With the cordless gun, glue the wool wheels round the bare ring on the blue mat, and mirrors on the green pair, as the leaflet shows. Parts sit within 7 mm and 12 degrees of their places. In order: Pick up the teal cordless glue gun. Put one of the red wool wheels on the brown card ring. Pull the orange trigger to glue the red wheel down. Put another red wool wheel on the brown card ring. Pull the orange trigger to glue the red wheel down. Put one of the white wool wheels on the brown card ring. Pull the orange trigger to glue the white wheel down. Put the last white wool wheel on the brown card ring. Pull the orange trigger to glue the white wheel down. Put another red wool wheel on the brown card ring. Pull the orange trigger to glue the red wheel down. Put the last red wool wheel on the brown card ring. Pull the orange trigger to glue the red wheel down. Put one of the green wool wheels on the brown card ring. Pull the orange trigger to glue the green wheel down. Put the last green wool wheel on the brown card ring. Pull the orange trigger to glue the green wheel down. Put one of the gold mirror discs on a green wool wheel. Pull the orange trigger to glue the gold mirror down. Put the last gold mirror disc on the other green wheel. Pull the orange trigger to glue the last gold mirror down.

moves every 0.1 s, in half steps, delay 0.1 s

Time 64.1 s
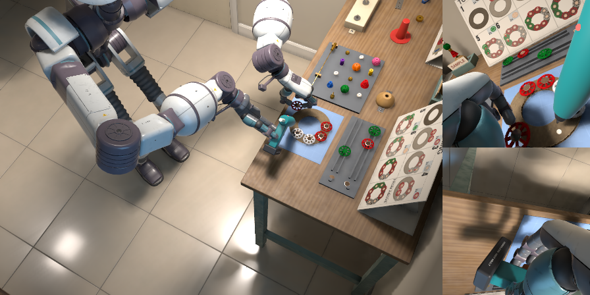C562 R519837441575513436521589541039t524550654i534597656m506621654e411756390 L545859485504600499404504527022t525472635i526416635m509444579e526801609

R477470466e462470480 L482514452
R465464447e440466471 L476522436502500502500e510540429
R459470442502500498500e431474468 L478528438e508534432
R461472442 L488530457
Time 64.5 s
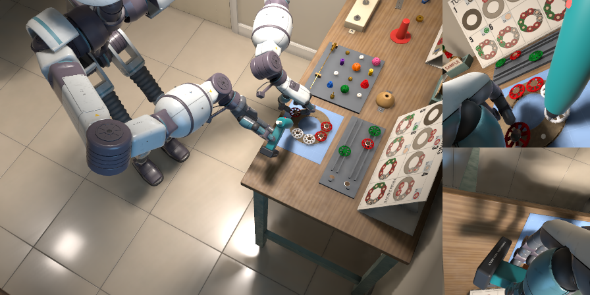C562 R515833435575513436520589541038t524550654i534597656m506621654e404752386 L542862477503600499404503527022t525472635i526416635m509444579e527807600

R466488455502502498500 L491542485
R482488476 L500530500
R495494493 L500520502
R500498500 L500510502
